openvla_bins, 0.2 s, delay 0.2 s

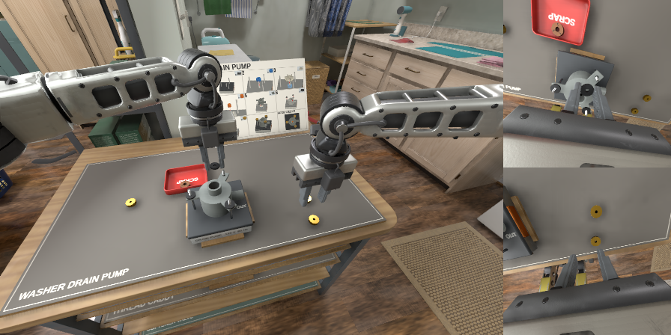R 142 72 450, 0 75 67, 97 -16 19, 37. L -90 -10 470, 0 75 66, 97 -16 19, 23. Base. Camera 467, 0 -74 -67

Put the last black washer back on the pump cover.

131 139 137 128 128 128 86 129 134 134 128 128 128 42 128 128 128
